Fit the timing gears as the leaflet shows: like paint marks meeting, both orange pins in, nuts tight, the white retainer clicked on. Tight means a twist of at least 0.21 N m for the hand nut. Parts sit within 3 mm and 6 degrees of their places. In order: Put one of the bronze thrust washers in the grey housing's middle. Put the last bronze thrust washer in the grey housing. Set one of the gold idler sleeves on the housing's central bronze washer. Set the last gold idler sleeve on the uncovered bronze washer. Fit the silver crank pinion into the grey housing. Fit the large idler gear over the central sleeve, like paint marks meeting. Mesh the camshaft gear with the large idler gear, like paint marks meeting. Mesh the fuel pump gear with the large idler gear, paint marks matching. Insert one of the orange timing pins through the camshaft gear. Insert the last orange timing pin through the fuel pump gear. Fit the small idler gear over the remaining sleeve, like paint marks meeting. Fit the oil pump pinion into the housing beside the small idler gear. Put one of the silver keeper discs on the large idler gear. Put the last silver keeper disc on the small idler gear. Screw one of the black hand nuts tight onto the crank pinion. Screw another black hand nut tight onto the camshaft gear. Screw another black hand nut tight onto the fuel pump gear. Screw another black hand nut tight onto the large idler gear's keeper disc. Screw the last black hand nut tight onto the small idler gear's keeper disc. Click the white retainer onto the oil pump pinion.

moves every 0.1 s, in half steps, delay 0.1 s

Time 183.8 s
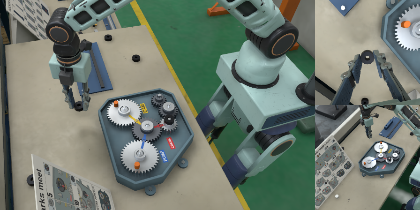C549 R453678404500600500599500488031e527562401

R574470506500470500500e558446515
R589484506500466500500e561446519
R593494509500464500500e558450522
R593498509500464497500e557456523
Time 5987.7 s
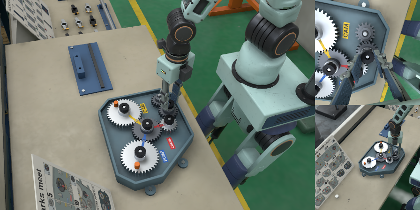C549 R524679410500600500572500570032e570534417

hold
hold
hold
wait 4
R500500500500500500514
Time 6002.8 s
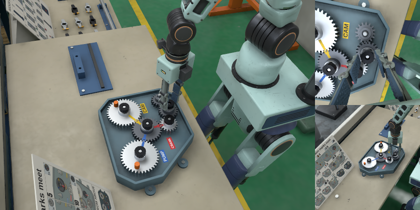C549 R524679410500600500572500570036e570534417

hold
hold
hold
hold
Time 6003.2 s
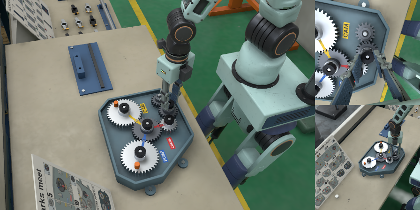C549 R524679410500600500572500570031e570534417

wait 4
R500500500500500500515
R500500500500500500509
hold
hold
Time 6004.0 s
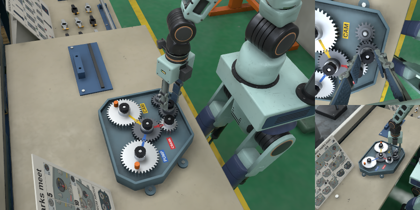C549 R524679410500600500572500570042e570534417

hold
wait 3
R500500500500500500478
hold
hold
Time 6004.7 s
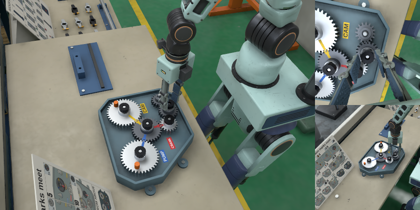C549 R524679410500600500572500570036e570534417

hold
hold
hold
hold
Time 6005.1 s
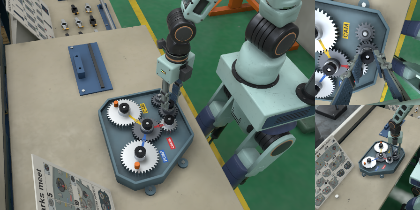C549 R524679410500600500572500570031e570534417

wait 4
R500500500500500500514
R500500500500500500509
hold
hold
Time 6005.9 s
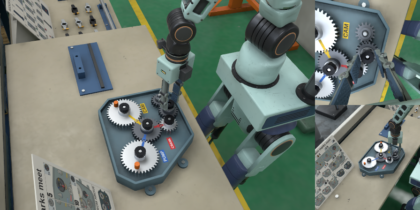C549 R524679410500600500572500570041e570534417

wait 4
R500500500500500500478
hold
hold
hold
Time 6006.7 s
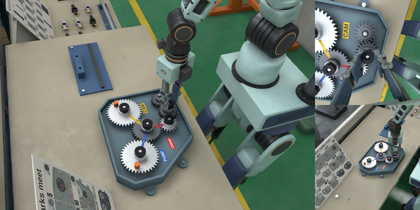C549 R524679410500600500572500570032e570534417

hold
hold
hold
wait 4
R500500500500500500514
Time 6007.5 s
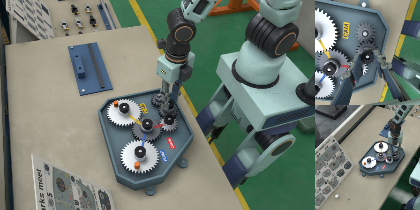C549 R524679410500600500572500570031e570534417

R500500500500500500509
hold
hold
hold
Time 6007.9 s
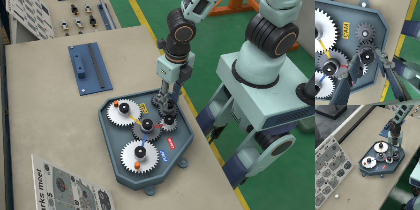C549 R524679410500600500572500570041e570534417

hold
hold
hold
R500500500500500500478
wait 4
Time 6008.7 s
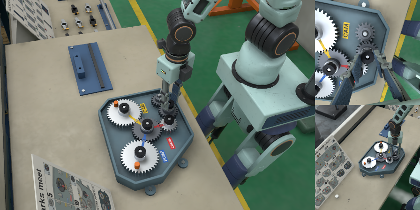C549 R524679410500600500572500570032e570534417

hold
hold
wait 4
R500500500500500500514
R500500500500500500509
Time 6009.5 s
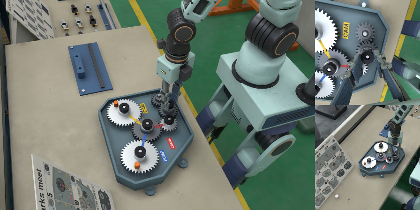C549 R524679410500600500572500570031e570534417

hold
hold
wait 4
R500500500500500500478
hold
